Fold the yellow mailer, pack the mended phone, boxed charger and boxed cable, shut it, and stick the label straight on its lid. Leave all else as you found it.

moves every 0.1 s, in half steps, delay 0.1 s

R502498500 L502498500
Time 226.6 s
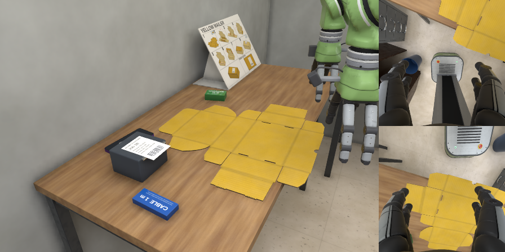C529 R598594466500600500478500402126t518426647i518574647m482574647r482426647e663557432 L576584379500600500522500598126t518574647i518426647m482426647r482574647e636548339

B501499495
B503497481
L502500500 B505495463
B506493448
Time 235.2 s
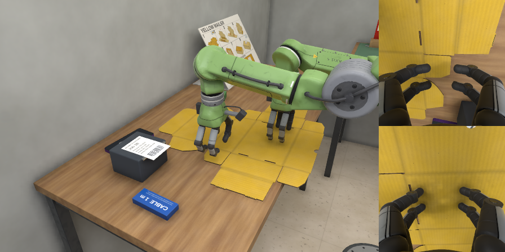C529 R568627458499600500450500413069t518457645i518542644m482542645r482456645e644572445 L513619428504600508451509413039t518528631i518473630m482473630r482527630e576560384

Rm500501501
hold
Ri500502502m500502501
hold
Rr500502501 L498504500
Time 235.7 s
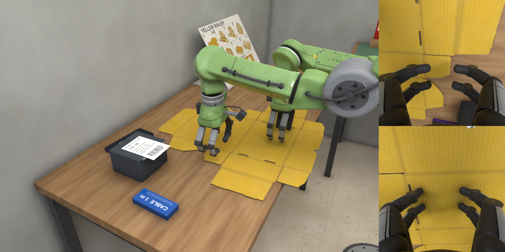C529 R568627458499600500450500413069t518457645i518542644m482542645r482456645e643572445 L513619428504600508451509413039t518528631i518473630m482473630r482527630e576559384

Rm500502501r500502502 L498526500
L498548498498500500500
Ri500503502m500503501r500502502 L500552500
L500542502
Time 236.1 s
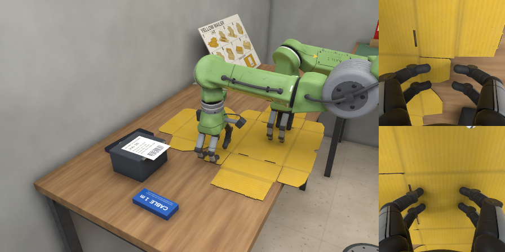C529 R568627458499600500450500413069t518457645i518542645m482542645r482456645e643572445 L512626427504600507451508413039t518528631i518473630m482473630r482527630e576560384

Rm500503501 L501528504
Ri500503502r500502502 L502516508
L504508509
L504502511
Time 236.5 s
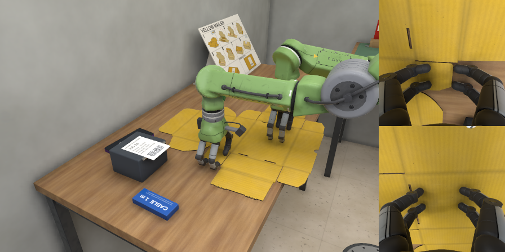C529 R568627458499600500450499413069t518457645i518542645m482542645r482457645e643572445 L513631428504600507451508413039t518528631i518473630m482473630r482527630e576560385

Rr500502502 L504502511
Rm500504501 L504502511
Ri500504502 L504502511t500498499
Rr500503502 L504500509t500501500i500502499m500502499r500497499
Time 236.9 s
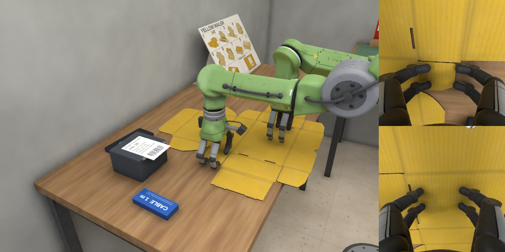C529 R568627458499600500450500413068t518457645i518542645m482542646r482456645e643572445 L513631430503600507451508413043t518531631i518473630m482473630r482530631e576560385

Ri500505502m500504500r500504501 L504494507498500500500t500497499i500506498m500506498r500493498
L504486507493500504500
Ri500506502m500504500 L506478511487500507500
L507472515481500508500
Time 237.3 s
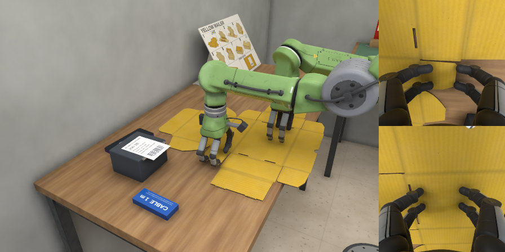C529 R568627458499600500450499413068t518457645i518542645m482544646r482456645e644572445 L514629430501600503451504413039t518532631i518477629m482477629r482531631e577560386

Ri500506501 L510472520478500511500
Rr500505501 L513474524476502513500t500495499i500502500m500502500r500491497
Ri500507501m500501500 L516478527478502513500r500490497
L516482527480500510500t500494498i500503499m500503499r500489496
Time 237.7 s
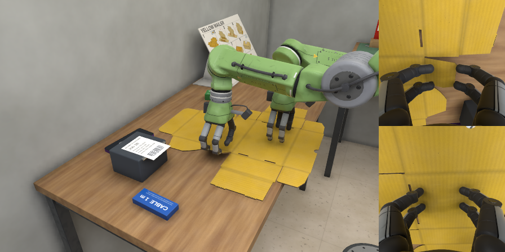C529 R568627458499600500450500413069t518457645i518542645m482545646r482456645e643572445 L515623432492599487451485414037t518532631i518479629m482479629r482531631e579558392

Rm500499500 L516488527483500508500
L513494524489500504500t500497499i500498500m500498500r500493498
L500502500504500497500t500498501i500497501m500497501r500494499
Rt500499500i500507502m500498500 L484512473516502488500t500499501
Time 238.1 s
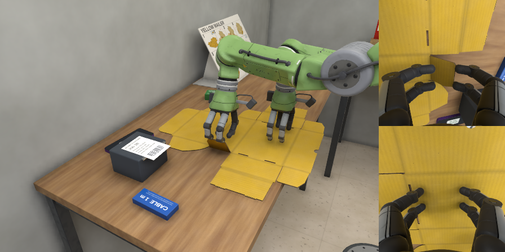C529 R568627459499600500450499413069t518458645i518542645m482546646r482457645e643572445 L517618436486596478453474416034t518530630i518480628m482480628r482529630e581555398

R504526499m500497500 L478524462525502484500t500496499i500503500m500503500r500492499
L481528467525500484500t500499500i500494502m500494502r500501501
Rm500496500 L488522480516500490500i500493502m500493502
Rt500499500 L494510493507500496500
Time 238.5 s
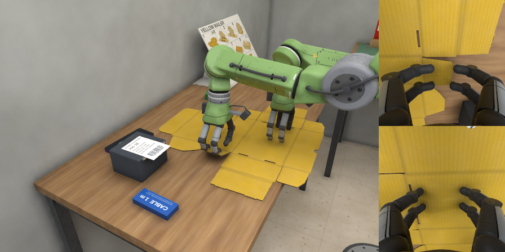C529 R568627459499600500450499413070t518457645i518543645m482544645r482457645e643572445 L514623430496600494450493414034t518527630i518477630m482477630r482524630e578559390

hold
Rm500498500
Rt500501500i500507501 L498502500
hold
L498504500502500498500
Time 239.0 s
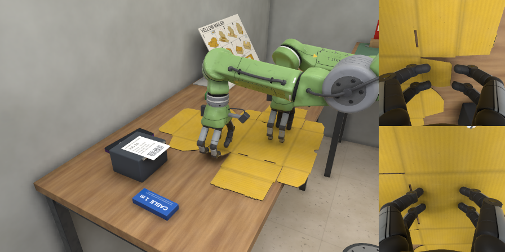C529 R568627459499600500450499413070t518457645i518543645m482542645r482457645e643572445 L513624429497600496450495413040t518528631i518472631m482472631r482527631e578559388

L497518496511500492500
L495530495520500488500
L498530500522500487500
L502522510518500490500
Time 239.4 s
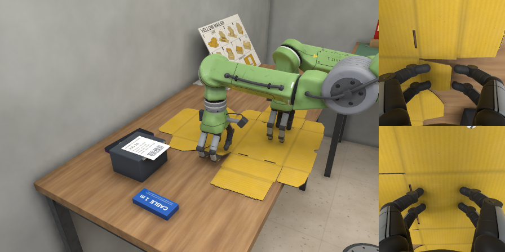C529 R568627459499600500450499413070t518457645i518543645m482542645r482457645e643572445 L513627429502600503450504413040t518528631i518472631m482472631r482528631e576560386

Rm500500499r500504502 L508512517513500493500
L513502524507500494500
Ri500508502m500501500 L514484528505500497500
L514470530507500496500
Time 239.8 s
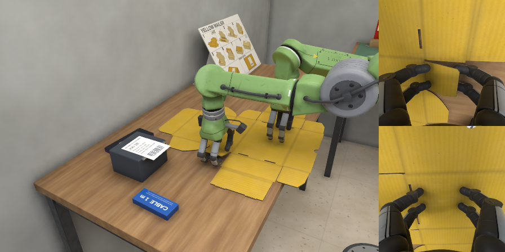C529 R568627459499600500450500413069t518457645i518543645m482542645r482457645e643572445 L515630432508599513451515414040t518528631i518472631m482472631r482528631e575560385

L520462535
L523462540
L526472548
L530484553
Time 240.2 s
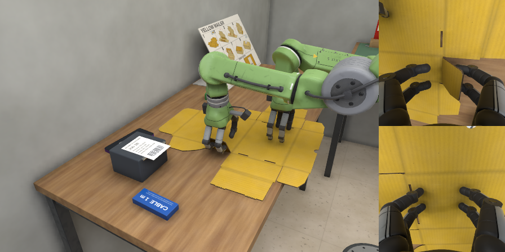C529 R568627459499600500450500413069t518457645i518543645m482543645r482457645e643572445 L519622440509598516451519415040t518528631i518472631m482472631r482528631e577559387

L529502551
L524518546
L518530537t500499499
L514534526
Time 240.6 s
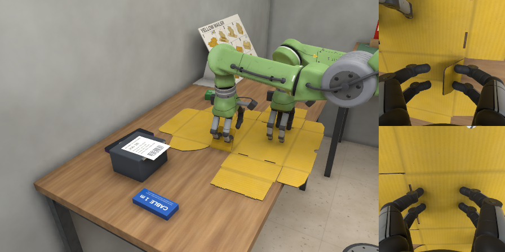C529 R568627459499600500450500413069t518457645i518543645m482543645r482457645e643572445 L525622450510598516451519415041t518529631i518472631m482472631r482528631e579558392

L508532517
L504528511
L503518505t500500501
L500502502
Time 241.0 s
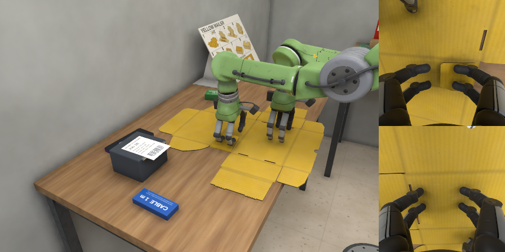C529 R568627459499600500450500413069t518457645i518543645m482543645r482457645e643572445 L528628455510598516451519415040t518528630i518472631m482472631r482528631e579557395

L497468496
Ri500508501 L492434491
L489416486
L489416478
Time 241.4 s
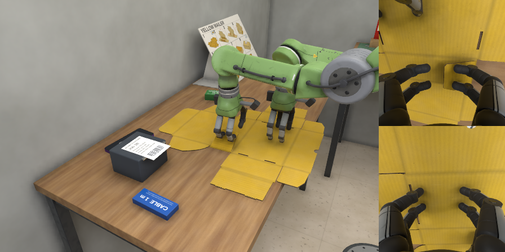C529 R568627459499600500450500413069t518457645i518543645m482543645r482457645e643572445 L527621454509598516451519415040t518528631i518472631m482472631r482528631e580558394

Rr500503501 L500444451496500501500
L512476422491500504500
Ri500508502 L521496408489500504500
L528504408491500504500
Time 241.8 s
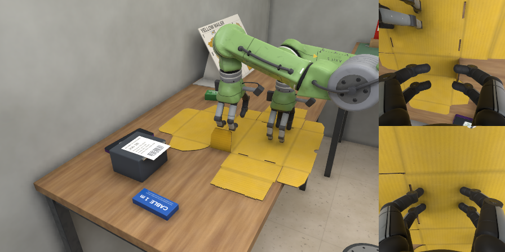C529 R568627459499600500450500413070t518457645i518543645m482543645r482457645e643572445 L528609444507599514451516414040t518528631i518472631m482472631r482528631e583561388

L539512414492500502500
Rt500499500 L551518420
L558524425496500499500
L561528430
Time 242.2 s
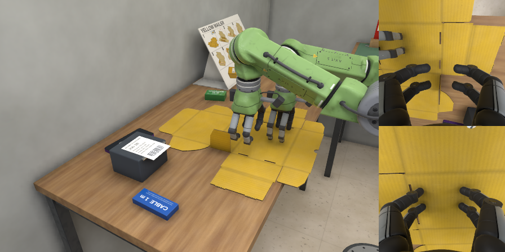C529 R568627459499600500450499413069t518457645i518543645m482543645r482457645e643572445 L537611425505599510450511414040t518528631i518472631m482472631r482528631e594570377

L563528432
L561526432
L559526432496500499500
L556526437
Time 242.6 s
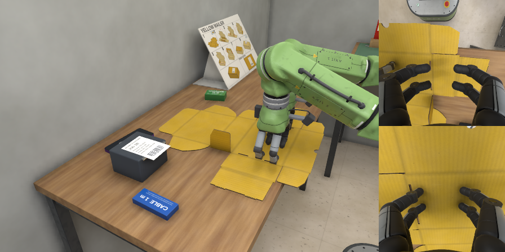C529 R568627459499600500450499413070t518457645i518543645m482543645r482457645e643572445 L550616410504599509451510414040t518528631i518472631m482472631r482528631e609576365

L535518460
Rr500503502 L513508485
hold
hold
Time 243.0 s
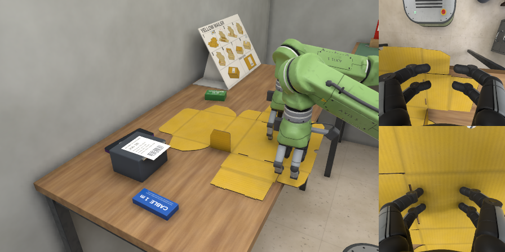C529 R568627459499600500450499413070t518457645i518543645m482543645r482457645e643572445 L559619401504600508451509414040t518528631i518472631m482472631r482528631e619579359

L498502500500500500500
Ri500509501 L498502500
hold
hold
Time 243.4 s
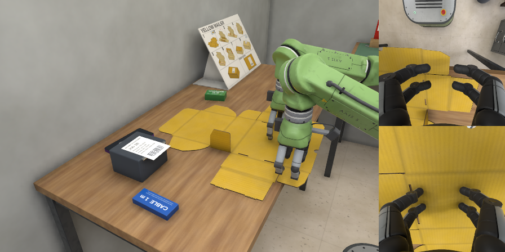C529 R568627459499600500450500413070t518457645i518543645m482543645r482457645e643572445 L559619401504600508451509414040t518528631i518472631m482472631r482528631e619579359

hold
Rr500502501 L496502503
L495504503
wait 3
L498526500
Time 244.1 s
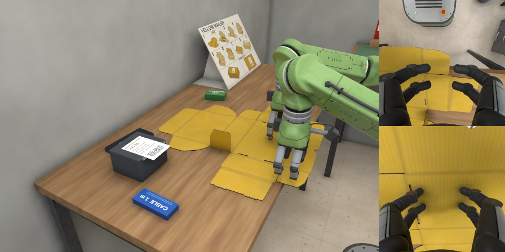C529 R568627459499600500450500413070t518457645i518543645m482543645r482457645e643572445 L558620401504600508451509413040t518528631i518472631m482472631r482528631e619579359

L496548503
Ri500509502 L497552505
L499544504
Rr500502502 L499530504
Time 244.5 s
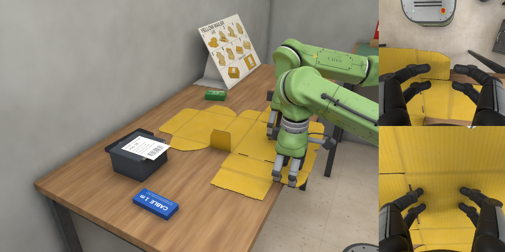C529 R568627459499600500450500413070t518457645i518543645m482543645r482457645e643572445 L558627401505600507451509413040t518528631i518472631m482472631r482528631e619581358

L501518506
L504508507
L504504509
L504502511
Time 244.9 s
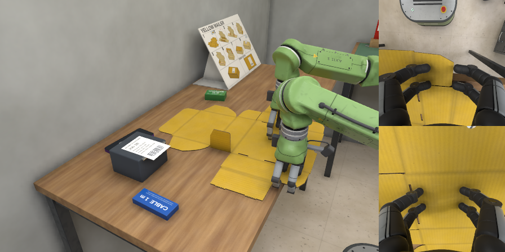C529 R568627459499600500450499413070t518457645i518543645m482543645r482457645e643572445 L559631402504600508451509414040t518528631i518472631m482472631r482528630e620582358

L504502511
Ri500510501 Lt500498499
L504502509
Ri500511501 L504494509496500501500t500496499r500497500
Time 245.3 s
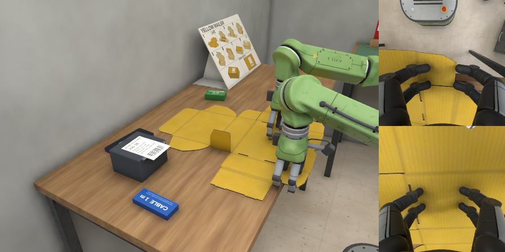C529 R568627458499600500450500413069t518457645i518542645m482543645r482456646e643572445 L559631403504600507451508413043t518531631i518472631m482472631r482530631e620582358

Rr500503501 L504486509493500504500t500494499r500495500
L504478511487500507500t500493498
L505472515484500510500t500492497r500494498
L508472519480500510500r500493498
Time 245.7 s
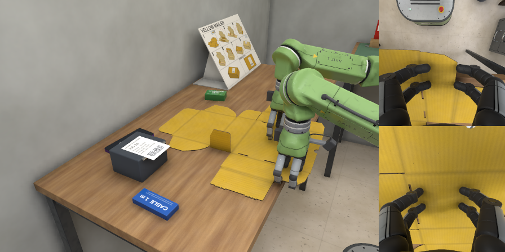C529 R568627458499600500450500413069t518457645i518542645m482543645r482456645e643572445 L560628404500600502450502413044t518532632i518472631m482472631r482531632e620581359

Ri500512501 L511476524476500511500t500491497
L514480528478500511500t500491497r500493498
L514482530480500510500t500490496r500492498
L514488530483500508500t500489496
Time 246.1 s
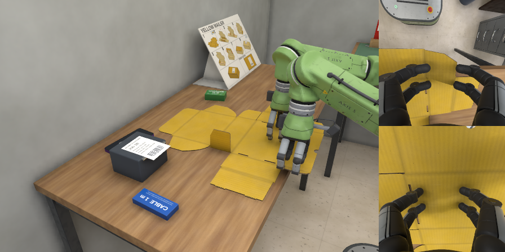C529 R568627458499600500450500413069t518457645i518542645m482543645r482456645e643572445 L561622406491598485451483414044t518532632i518472631m482472631r482531631e619579363

L512494526491500504500r500492498
Ri500512501r500503501 L498502502505500495500t500489497r500492499
Ri500512501r500503501 L485512477518500486500t500489497
Ri500512501r500503501 L478526466525500482500
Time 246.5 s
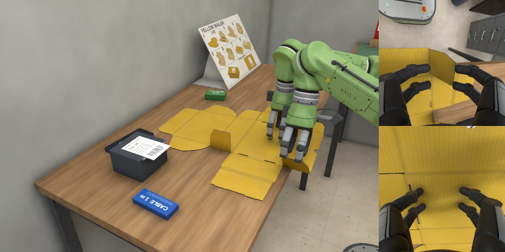C529 R568627459499600500450500413070t518457645i518543645m482543645r482457645e643572445 L562619409487597479452475416040t519528630i518472631m482472631r482527629e618577365

L479532470525500484500t500494499
L488524484516500490500t500497500r500503501
Rt500501500r500502501 L495510495507500496500t500499501r500505501
Lt500501501r500505501
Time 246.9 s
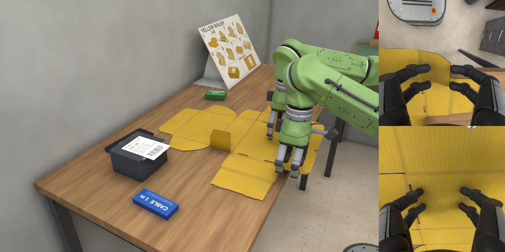C529 R568627459499600500450500413071t518457645i518543645m482543645r482458645e643572445 L559624403497600494450494414033t519521628i518472631m482472631r482523629e619580360

Lt500502501
Ri500511501 Lt500503501
Lt500504501
Ri500510501 Lt500504501
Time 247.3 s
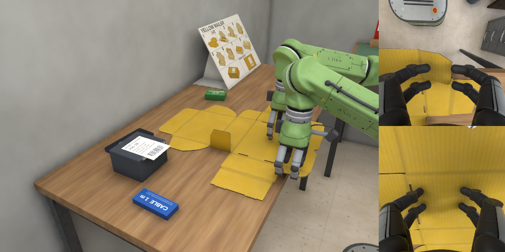C529 R568627459499600500450499413071t518457645i518544645m482543645r482458645e643572445 L559624403497600495450495413035t519523630i518472631m482472631r482527630e619580360

Rr500501501
Rr500501502 L496510499505500497500t500502500
L493526495516500488500
L495532497523500485500
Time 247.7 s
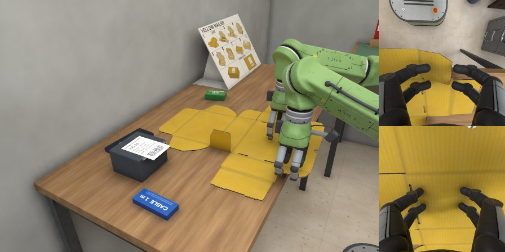C529 R568627459499600500450499413071t518457645i518544645m482543645r482458645e643572445 L559625403498600497450496413039t519527631i518472631m482472631r482527630e619580360

Ri500510502r500500502 L501526506522500487500
L507516515515500493500
L508506521509500496500
L512494526
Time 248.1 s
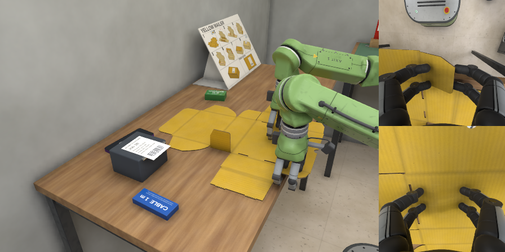C529 R568627459499600500450500413069t518457645i518543645m482543645r482457645e643572445 L560630404507599512451513414040t519528630i518472631m482472631r482527630e620582358

L514478528
L517468531
Ri500511501 L520462539
L524466546
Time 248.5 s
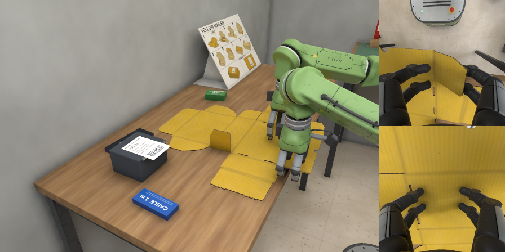C529 R568627459499600500450499413069t518457645i518543645m482543645r482457645e643572445 L563626410507599513451515414040t519528630i518472631m482472631r482528630e620582359

L527478552
L528494553
L525510550
L521524541
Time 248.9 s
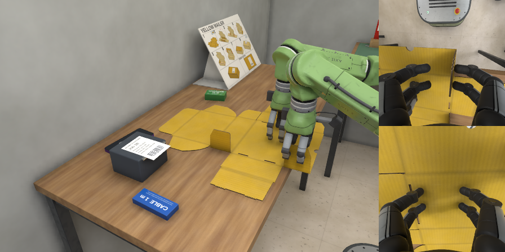C529 R568627459499600500450500413069t518457645i518543645m482543645r482457645e643572445 L569621420507599513451515414040t519528631i518472631m482472631r482528631e618581362

L515532532
Ri500511501 L511534522
L507532515
L504524507
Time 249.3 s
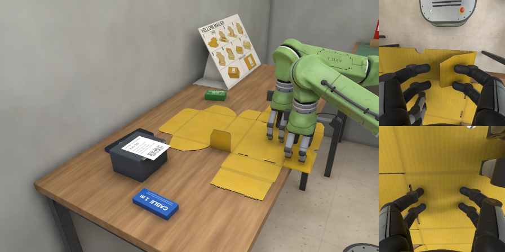C529 R568627459499600500450500413069t518457645i518543645m482543645r482457645e643572445 L573626427508599513451515414040t519528630i518472631m482472631r482528630e618582364

Rr500500501 L499510504
L498484500r500500501
L495450495
L490424490
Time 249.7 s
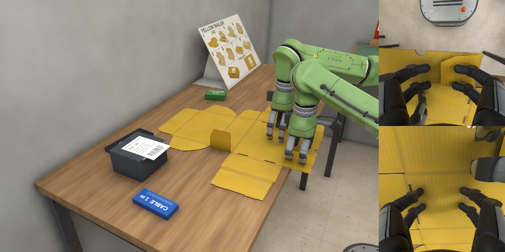C529 R568627459499600500450499413069t518457645i518543645m482543645r482457645e643572445 L574628428508599513451515414040t519528630i518472631m482472631r482528630e619582364

L489416486
Rt500499500i500511501 L489432488
L492466493
L495490497
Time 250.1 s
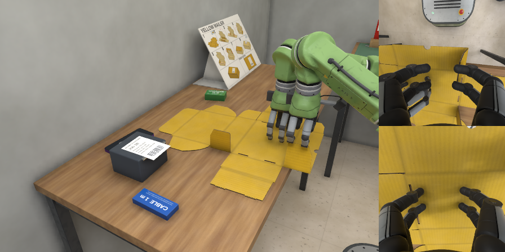C529 R568627459499600500450499413069t518458645i518543645m482543645r482457645e643572445 L572611426507599514451516414040t519528630i518472631m482472631r482528631e616578366

hold
hold
hold
hold
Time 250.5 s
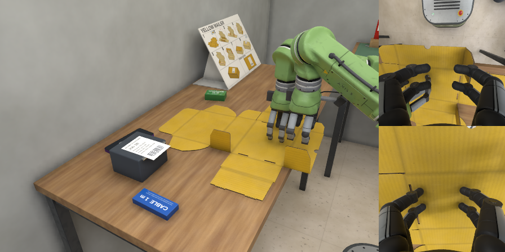C529 R568627459499600500450499413070t518457645i518543645m482543645r482457645e643572445 L572610425508599513451515414040t519528630i518472631m482472631r482528631e616577366

hold
R505492505t500503496i500501497m500496496r500503497e504508499 L482508514496500501500t500503500i500497500m500497500r500503500e490486512
R503458516500500500500t500507491i500492489m500491488r500509489e502510502 L467512527493500504500t500507505i500491507m500491507r500509507e477480527
R492438539t500512486i500485485m500488486r500511485 L462512533491500506500t500511511i500486514m500486514r500514513
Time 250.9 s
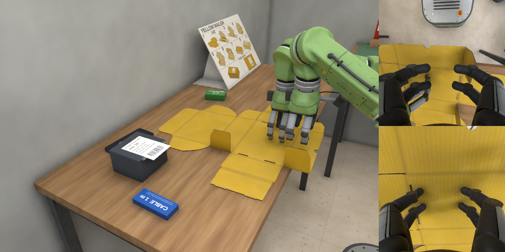C529 R568627459500600500450500413073t518458644i518547645m482542644r482458645e643573445 L571611426507599512451514414041t519528630i518472631m482472631r482528631e615576367

R489444555498500502500t500511489i500486488m500490490r500510489 L465512530491500506500t500511514i500489513m500489513r500509512
R486462568496500503500t500507494i500495495m500497496r500503495 L469510527493500506500t500507509i500494508m500494508r500506508
R483482577494500501500i500496499m500498499r500503499 L467510527493500508500r500502503
R480492582494500501500t500504503i500491496m500488496r500509496 L465512528491500508500t500501501
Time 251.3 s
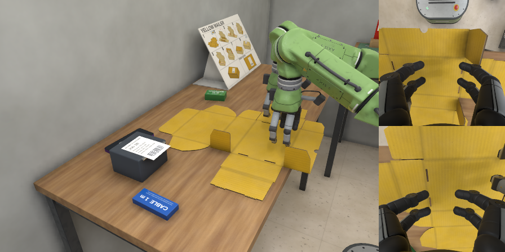C529 R565616470498600498450497413043t518471631i518530631m482529631r482470631e639570450 L562614433504600505450507414068t519541644i518457645m482457645r482541644e609573375

R478498580496500503500t500493505i500498500m500498500r500502500 L467516527491500506500
R476504581496500503500t500499499 L481534516t500501500
R476510579t500501497 L495552503
R472514573498500502500t500503496 L502554498
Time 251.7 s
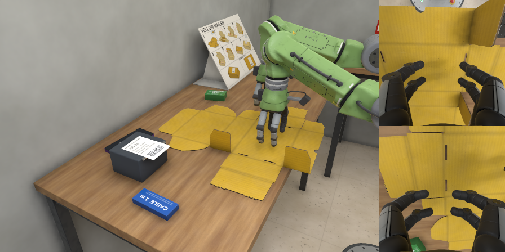C529 R560616488497600494450493414042t518469634i518527630m482525630r482474630e632565460 L555618438501600499450500413069t519542645i518457646m482457646r482543645e604572381

R473518565r500499500 L504548497
R484512540m500501500 L502536498
R497504513500500502500 L502526498
Re502480500 L501528496i500499500m500499500e500508500
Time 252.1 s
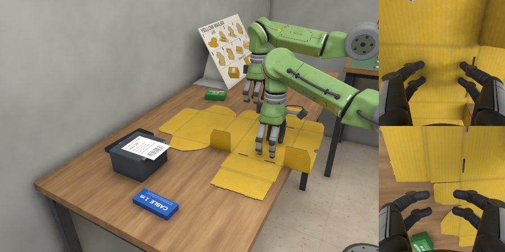C529 R555619501496600492450492414040t518472630i518528631m482527631r482472631e625558468 L555627439500600500450501413069t519543645i518458645m482458645r482543645e605575380

L501530494
Lm500498500r500499501
Li500498501m500498501
Lm500498501
